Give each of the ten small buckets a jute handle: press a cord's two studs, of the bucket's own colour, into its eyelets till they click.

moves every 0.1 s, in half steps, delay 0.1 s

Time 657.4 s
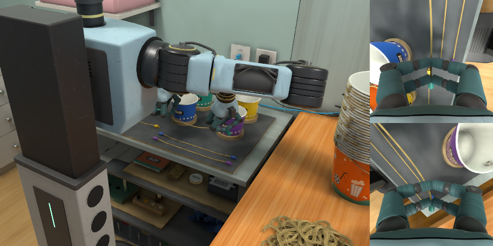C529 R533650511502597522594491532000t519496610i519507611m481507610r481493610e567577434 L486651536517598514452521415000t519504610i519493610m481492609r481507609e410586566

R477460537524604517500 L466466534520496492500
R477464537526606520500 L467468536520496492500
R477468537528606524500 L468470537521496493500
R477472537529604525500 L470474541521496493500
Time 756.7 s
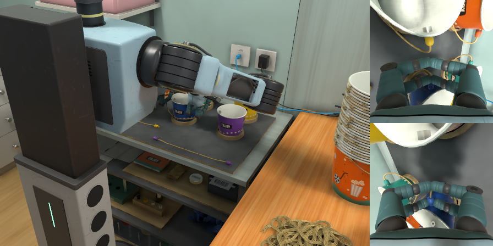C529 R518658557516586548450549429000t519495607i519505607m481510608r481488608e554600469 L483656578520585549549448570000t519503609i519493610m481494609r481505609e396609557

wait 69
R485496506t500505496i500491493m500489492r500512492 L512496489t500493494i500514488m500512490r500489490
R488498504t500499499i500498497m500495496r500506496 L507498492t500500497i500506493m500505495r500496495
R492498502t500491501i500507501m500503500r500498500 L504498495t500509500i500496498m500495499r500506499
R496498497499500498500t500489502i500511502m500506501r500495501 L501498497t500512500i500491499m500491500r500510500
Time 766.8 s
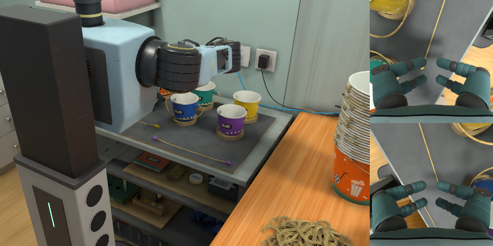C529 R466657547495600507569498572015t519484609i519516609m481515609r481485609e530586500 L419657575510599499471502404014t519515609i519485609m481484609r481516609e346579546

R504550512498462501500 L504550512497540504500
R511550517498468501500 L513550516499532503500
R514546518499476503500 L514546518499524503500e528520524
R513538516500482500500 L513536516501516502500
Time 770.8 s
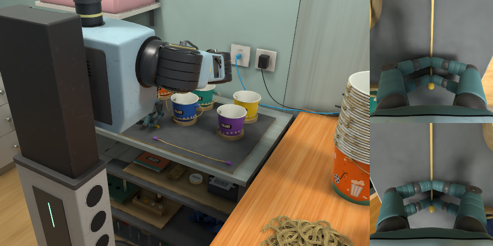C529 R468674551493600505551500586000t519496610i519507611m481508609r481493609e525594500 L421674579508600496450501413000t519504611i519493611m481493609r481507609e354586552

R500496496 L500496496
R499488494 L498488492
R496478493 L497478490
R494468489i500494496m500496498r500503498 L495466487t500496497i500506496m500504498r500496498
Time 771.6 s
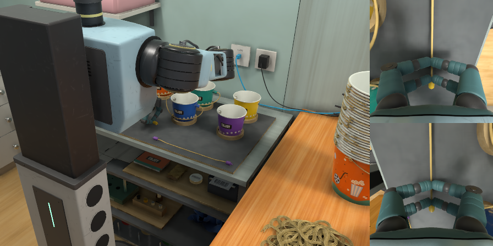C529 R466667549493600505551500586000t519496610i519507611m481507610r481493610e527590500 L420667577508600496450501413000t519504610i519493611m481493610r481507610e350583549

R494472489m500496497r500504497 L497472486499502503500r500496497
R496484493i500493495m500495497 L498484492i500507496m500505497r500495497
Rr500505497 Li500507495m500505496r500495496
L502496499500500500500t500495497
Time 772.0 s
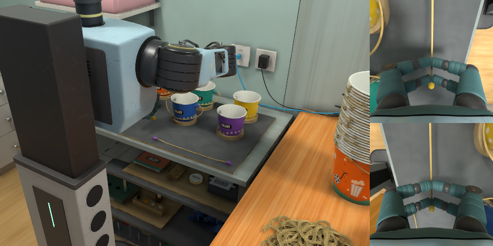C529 R465663548492600504551500586000t519496610i519507611m481507610r481493610e528588500 L419663575507600496449500414000t519504610i519493611m481493610r481507610e349581549

hold
L501498497
hold
hold
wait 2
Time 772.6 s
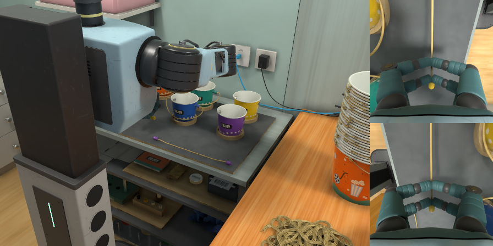C529 R465663548492600504551501586000t519496610i519507611m481507610r481493610e528588500 L419663575507600496449500414000t519504610i519493611m481494610r481507610e349581548

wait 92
B500499500
B500497500
B500495500
B500494500
B500493500
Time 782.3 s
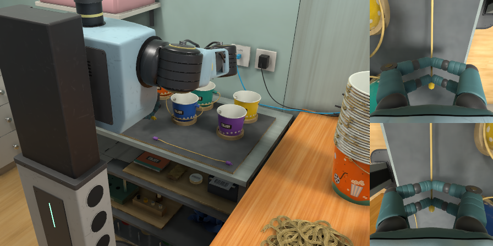C529 R466663547492600504551501586000t519496610i519507611m481507610r481493610e529588500 L420663574507600496449500414000t519504610i519493611m481494610r481507610e351581548

B500491499
B500490499
B500489500
B500489500
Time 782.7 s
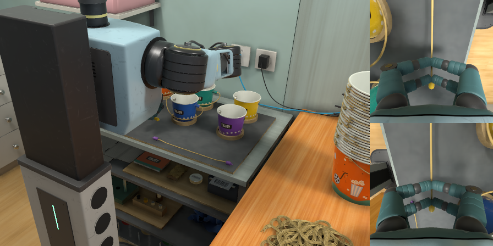C529 R469663545492600504551501586000t519496610i519507611m481507610r481493610e533588497 L424663572507600496449500414000t519504610i519493611m481494610r481507610e354581546

B500489500
B499490499
B499490500
B500491499
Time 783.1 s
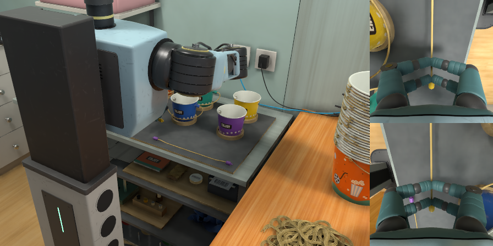C529 R473663543492600504551501586000t519496610i519507611m481507610r481493610e536588495 L427663570507600496449500414000t519504610i519493611m481494610r481507610e358581543

B500492500
B500493500
B500494500
hold
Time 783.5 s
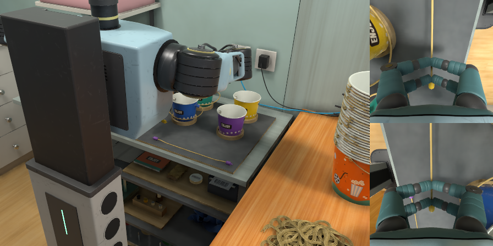C529 R476663541492600504551501586000t519496610i519507611m481507610r481493610e539588494 L430663568507600496449500414000t519504610i519493611m481494610r481507610e360581542

B500498500
hold
B500497500
B500495499
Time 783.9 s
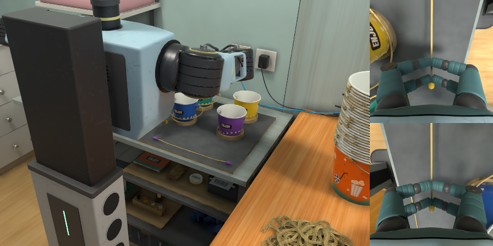C529 R476663541492600504551501586000t519496610i519507611m481507610r481493610e539588493 L431663568507600496449500414000t519504610i519493611m481494610r481507610e361581542

B500493499
B500491500
B500490500
B500490500
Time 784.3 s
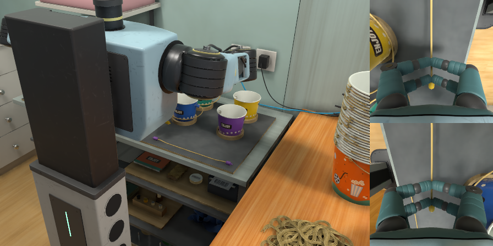C529 R479663539492600504551501586000t519496610i519507611m481507610r481493610e543588491 L434662566507600496449500414000t519504610i519493611m481494610r481507610e364581540

B500491500
B500493500
B500495500
hold
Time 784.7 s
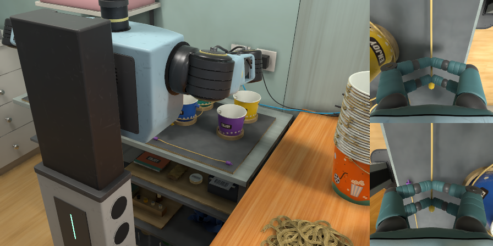C529 R482663538492600504551501586000t519496610i519507611m481507610r481493610e545588490 L437662565507600496449500414000t519504610i519493611m481494610r481507610e366581539

hold
hold
hold
hold
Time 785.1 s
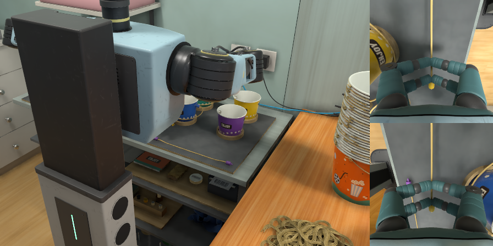C529 R482663538492600504551501586000t519496610i519507611m481507610r481493610e545588490 L437663565507600496449500414000t519504610i519493611m481494610r481507610e367581538

hold
hold
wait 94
R504490495504510500500 L503490494504500498500
R509480491506520499500 L509480486507498496500
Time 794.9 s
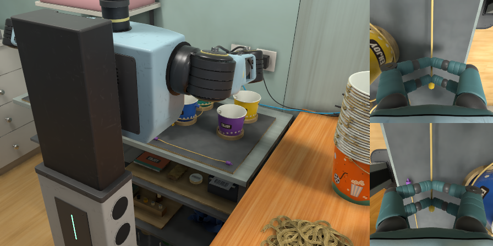C529 R483663537492600504551501586000t519496610i519507611m481507610r481493610e545588490 L437663565507600496449500414000t519504610i519493611m481494610r481507610e367581538

R518468486511536499500 L517470480512498493500
R525462482512546498500 L523462474514498492500
R535458481515556499500 L531460472516498492500
R544458481515564499500 L539460470518498491500
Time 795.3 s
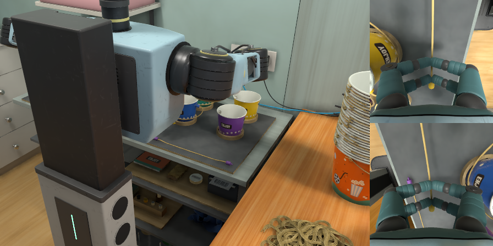C529 R485658536494599511566496575000t519496610i519507611m481507610r481493610e551585487 L439658562511599502450507414000t519504610i519493611m481494610r481507610e365579537

R559458478516572501500 L551462468518498491500
R570458474517578502500 L564462464518498491500
R589460467517588507500 L580462460518498491500
R602460462519594510500 L593462453520498491500
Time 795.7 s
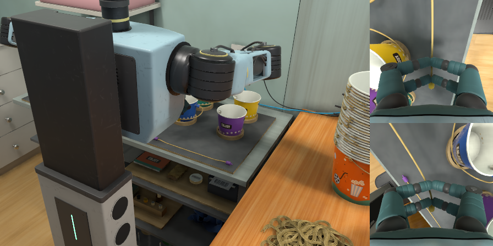C529 R494651533500598521589491544000t519496610i519507611m481507610r481493610e560582481 L447652558515598512452518414000t519504610i519493611m481494610r481507610e367581539

R615460457521602514500 L605464451520498491500
R622462453522606516500 L611464448520496491500
R626464451524608519500 L616466450520496491500
R625468450525606521500 L616468450522496491500e623544552
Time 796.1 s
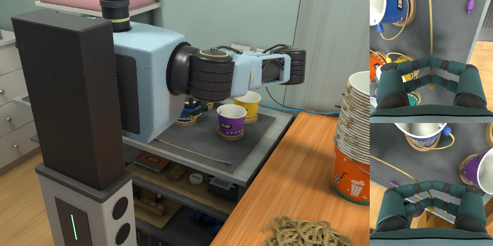C529 R512645527507595530599496490000t519496610i519507611m481507610r481493610e573581466 L464647551519596522454529416000t519504610i519493611m481494610r481507609e380588547

R621472451528604523500 L614474455522498491500
R618478453529600525500 L612478459520498491500
R617482460533600528500 L614482467520498491500
R621484468534598530500 L616484475520496491500
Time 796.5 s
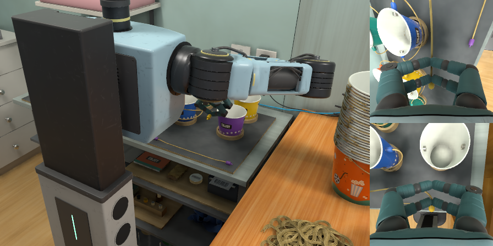C529 R529641521513592538582512444000t519496610i519507611m481507610r481493610e580582451 L480643545522592532456539419000t519504610i519493611m481494610r481507609e395592552

R624486477536596533500 L622484487520496491500
R626490485537594535500 L625486497519496490500
R620492500537590535500 L626488510519496490500
R613496512538584534500 L622490521521498489500
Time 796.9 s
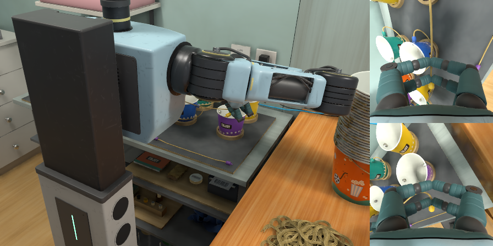C529 R551639517520586547533540414000t519496610i519507611m481507610r481493610e584581427 L501640543525586543461550423000t519504610i519493611m481494610r481507609e422596553

R597498533537576532500 L613492538522498491500
R584502553538570529500 L603496554522498491500
R576506575538562525500e499516532 L597504575521498489500
R570514594537554519500 L591510594521500489500e553478490
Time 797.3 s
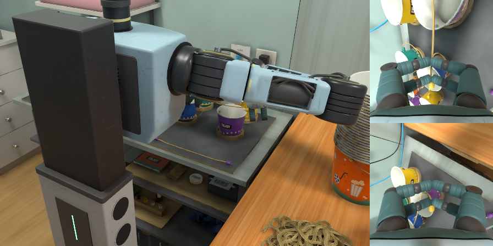C529 R566639521525581553493557418000t519496610i519507611m481507610r481493610e584582423 L518639547528581552464559428000t519504610i519493611m481494610r481507609e433595551

R563522602525540509500 L582524599e546480489
R553534601511526503500 L572534598507502496500
R541546594496514500500 L559548589496502500500
R532556585485506501500 L550554582487502505500
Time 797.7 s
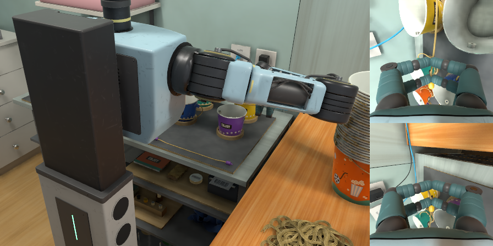C529 R578643538534575557467566433000t519496610i519507611m481507610r481493610e583587437 L534643563530575559467566433000t519504610i519493611m481494610r481507609e444592548

R524556575480502506500 L545550576483500507500
R523552565478500509500 L542540571484500508500
R520542555482500509500 L536526560486500508500
R516530548486500508500 L531518549
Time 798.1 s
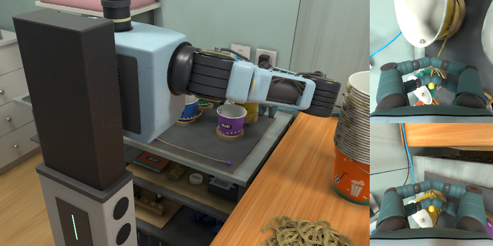C529 R583652549532581548464558427000t519496610i519507611m481507610r481493610e579590450 L542651575527581553464559428000t519504610i519493611m481494610r481507609e452593543

R514518543 L523512535495502503500
R511510537 L517510527
R510504531 L510508519
R506500524 L507504512
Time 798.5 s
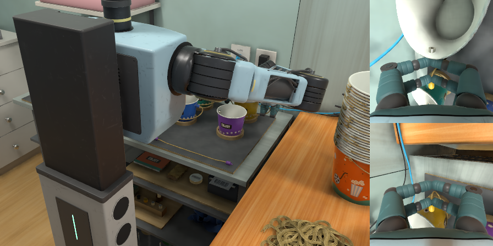C529 R586656556530585544462553424000t519496610i519507611m481507610r481493610e576591457 L546653580525583550462556426000t519504610i519493611m481494610r481507609e459592538

L505502504
R499498507 L502500499
R496498502500500500500
L500498496
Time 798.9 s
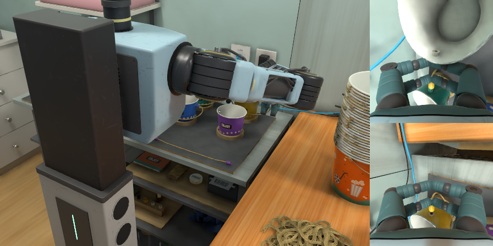C529 R587656558530584544462553424000t519496610i519507611m481507610r481493610e575591459 L547654581525583550462556426000t519504610i519493611m481494610r481507609e460592537

R497498499
L499498498
hold
hold
hold
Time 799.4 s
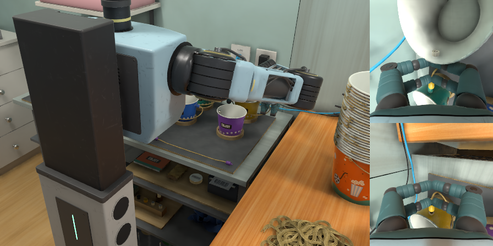C529 R587656559530585544462553424000t519496610i519507611m481507610r481493610e575591459 L548654581526583550462556426000t519504610i519493611m481494610r481507609e460592536

hold
hold
hold
hold
L495500498
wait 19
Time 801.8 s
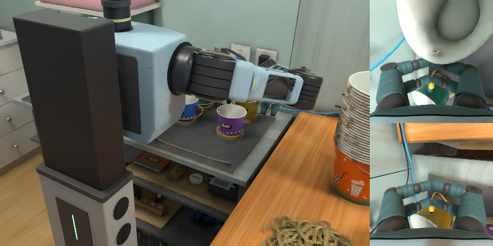C529 R587656558530585544462553424000t519496610i519507611m481507610r481493610e575591459 L547654581526583550462556426000t519504610i519493611m481494610r481507609e460592536

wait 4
R498498501500498500500
R498498501500496500500
R496498502
hold
R494498501
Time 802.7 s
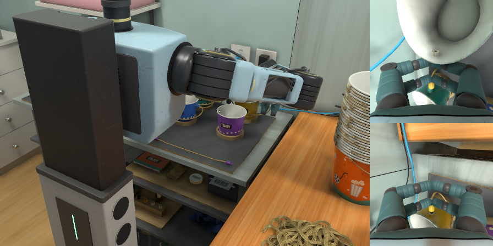C529 R587656559529585545463553424000t519496610i519507611m481507610r481493610e575591459 L547654581526583550462556426000t519504610i519493611m481494610r481507609e460592536

R492498502
R490498503
R490498503
hold
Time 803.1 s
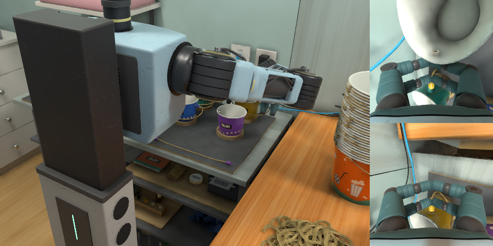C529 R586656559529585545463553424000t519496610i519507611m481507610r481493610e574591460 L547654581526583550462556426000t519504610i519493611m481494610r481507609e460592536

hold
Lt500496497i500506496m500504498r500496498
hold
hold
Lm500505497r500496497
Li500507495m500505496r500495496
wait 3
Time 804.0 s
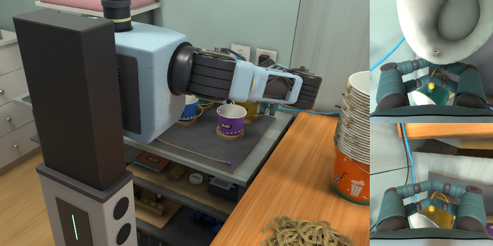C529 R586656559529585545463553424000t519496610i519507611m481507610r481493610e574592460 L547654581526583550462556426000t519504610i519493611m481494610r481507610e460592537

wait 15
R496498500t500505496i500492494m500494495r500506495
Rt500508494i500488490m500490492r500510492
Rt500510491i500484486m500486488r500514488
hold
R496500500
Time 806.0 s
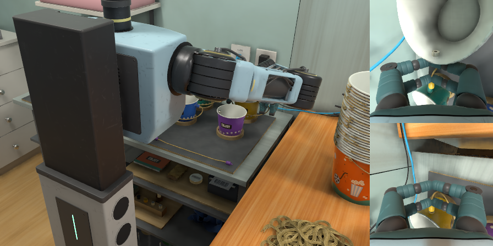C529 R586656560529585545463553424000t519497609i519506610m481506609r481495609e574592460 L547654581526583550462556426000t519504610i519493611m481494610r481507610e460592537

hold
hold
R496498500
hold
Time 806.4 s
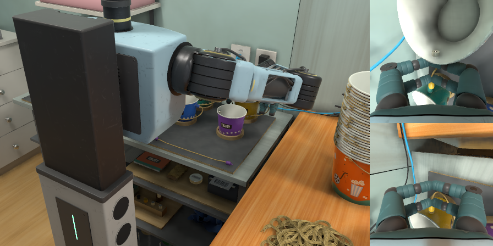C529 R586656560529585545463553424000t519497609i519506610m481506609r481495609e574592460 L547654581526583550462556426000t519504610i519493611m481494610r481507610e460592537

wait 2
R494498501 L498498496
R492498502 L500498496
R490498503 L502498495
R487498505 L503498494
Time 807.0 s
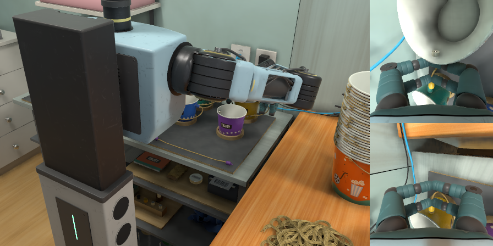C529 R585656560529585545463553424000t519497609i519506610m481506609r481495609e574592460 L547654581526583550462556426000t519504610i519493611m481494610r481507610e460592536

R483498507 L507498492
R481498508 L508500489t500496497
R480498509 L510500488
R482500509500500500500 L510502488
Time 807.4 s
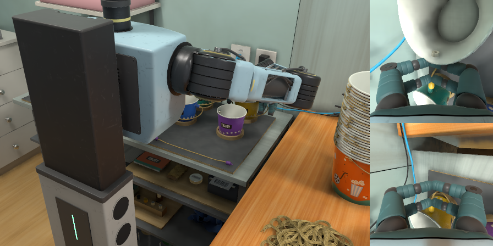C529 R584656560529585545463553424000t519497609i519506610m481506609r481495609e574592461 L548654581526583550462556426000t519503609i519493611m481494610r481507610e461592536

Li500508495
hold
hold
hold
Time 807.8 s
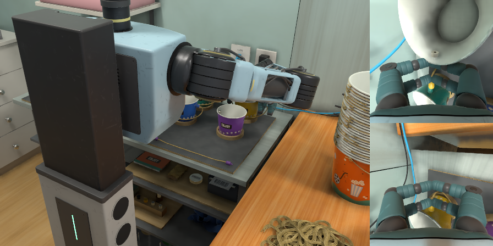C529 R584656560529585544463553424000t519497609i519506610m481506609r481495609e573592461 L548654581526583550462556426000t519503609i519493611m481494610r481507610e461592536

hold
R483496507
hold
hold
hold
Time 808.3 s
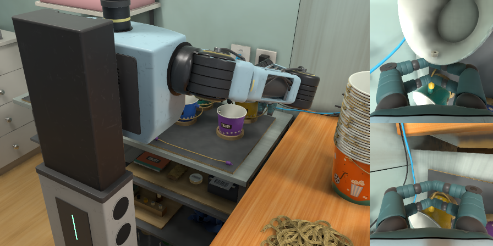C529 R584656560529585544463553424000t519497609i519506610m481506609r481495609e573592461 L548654581526583550462556426000t519503609i519492611m481494610r481507610e461592536

hold
hold
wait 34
R488498504t500508493i500485488m500488490r500511490 L504500491
R494498501t500507495i500487490m500490492r500510492 L500500496
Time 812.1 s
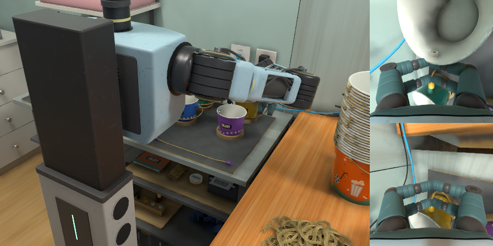C529 R584656560529585545463553424000t519497609i519506610m481506609r481495609e573592461 L548654581526583550462556426000t519502608i519492612m481494610r481507610e461592536

R497498499t500503497i500492493m500494495r500505495 L495498498
R497498499t500494499i500502497m500504499r500496499 L490494503498498496500
R497498499t500488500i500510499m500510500r500489500 L483486507497496490500
Rt500488500m500511500r500488500 L479476511493492483500
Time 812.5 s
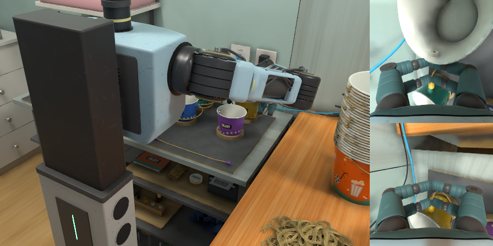C529 R584656560528585545463553424002t519491608i519509609m481510608r481491608e574592461 L548654581527583549464556426000t519503609i519492612m481494610r481507610e459592537

R499498498r500491501 L478470514491484478500t500498499i500507495m500504497r500496497
Rt500497500i500504500r500496500 L482468512486474474500
R497498499501502502500m500501500r500499500 L489472508483462468500t500497498i500508494m500505497r500495497
R496500500501504506500 L492476506480450463500m500505496
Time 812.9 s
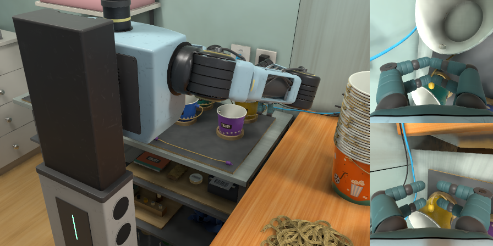C529 R584656560529585545463553424017t519483609i519517609m481518609r481483609e574592461 L545649583533582547480555419000t519503609i519492612m481494610r481507610e453592543

R489500501503504510500 L492480502476436459500
R486502503505506513500 L489480501473426453500e487522500
R481502503507506517500 L486482499467416447500
R482502505507508517500e498500501 L483484498466410444500
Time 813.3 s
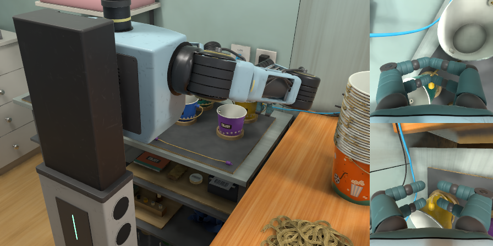C529 R583657561524586546457552426018t519483609i519517609m481517609r481483609e573593461 L544646583534581548524542413000t519503609i519492612m481494610r481507610e450595544

R482502505507508517500 L481486499464406440500e480518504
R484500504506506515500t500505500i500495500m500495500r500505500 L480490497462406441500e480514506
R488500502504504512500 L478494498462408441500e478506509
Rt500505500i500495500r500505500 L479498495461410444500e483508507
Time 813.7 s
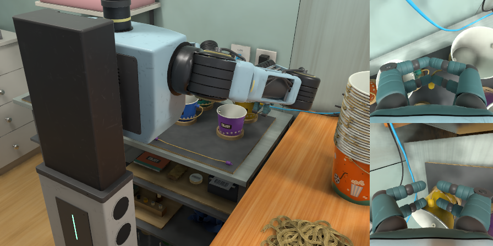C529 R580657562519586548450550429011t519487609i519514609m481514609r481486609e574593461 L542644583535579550573510433000t519503609i519492612m481494610r481507610e446597545

R496498500502502504500t500505500i500495500m500495500r500505500 L481500494462410445500e487504505
Rt500505500i500495500m500500501r500500501 L482504491460408446500e493508499
Rt500505500i500495500m500501500r500499500 L484508491460406446500e497504499
R497500499t500505500i500495500 L486512487458406447500e501506497
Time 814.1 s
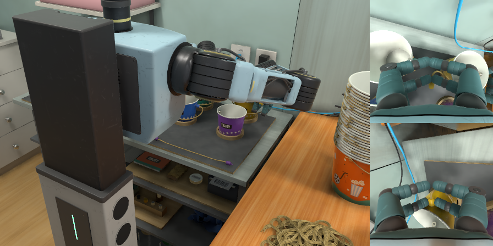C529 R580657562518586548449550430001t519492609i519509609m481513610r481487610e574593460 L539645583534579550593478471000t519503609i519492612m481494610r481507610e444598545

Rt500500499i500500499m500498499r500502499 L487516484462406450500e504502498
Rt500500499i500498498m500495498r500505498 L489518483464410453500e507500496
Ri500499498m500496498r500504498 L491518482468416461500e511498494
Rt500501499i500497498m500496498r500505498 L492518484472424465500e515502490
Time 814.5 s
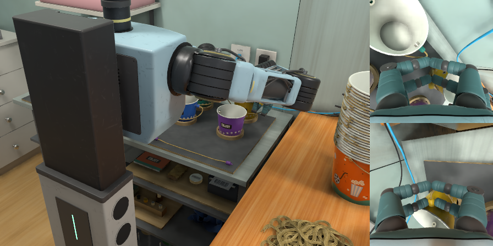C529 R580657562518586548449550430000t519493609i519507608m481512609r481488609e574593461 L538647580531581550585453524000t519503609i519492612m481494610r481507610e444599545

L493518488477436474500e517500489
L496520493483446480500e521496489
Ri500500499m500498499r500502499 L501522502486456487500
L506526511491464491500
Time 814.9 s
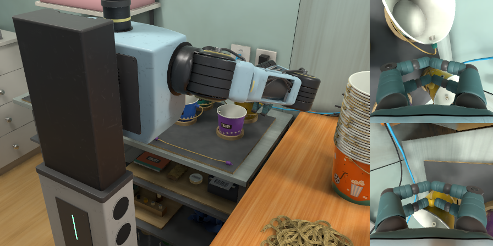C529 R580657562518586548449550430000t519493608i519507608m481512609r481488609e574593461 L537651579525583550561447559000t519503609i519492612m481494610r481507610e447598544

L508524516494474497500
L513520520496482497500e540488477
Ri500499500r500503498 L515512524e539482479
L517506527e539478479
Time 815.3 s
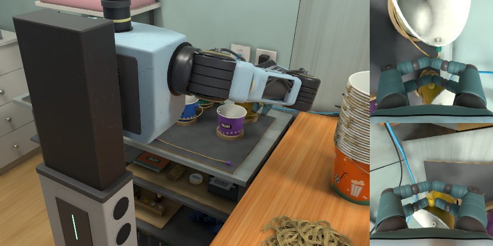C529 R580657562518586548449550430000t519493608i519507608m481512609r481488609e574593461 L539655582520584550552448568000t519503609i519492612m481494610r481507610e453597540

L516502526
Ri500497498m500496497r500504497 L511500521
Ri500499499m500497498r500502498
L501498506
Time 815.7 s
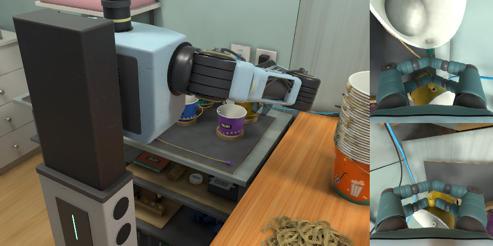C529 R580657562518586548449550430000t519493608i519507608m481512609r481488609e574593461 L541655586520584550551448568000t519503609i519492612m481494610r481507610e458595537

hold
hold
Rr500503499
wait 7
Lm500505497
Lt500498499i500507496m500503498r500497498
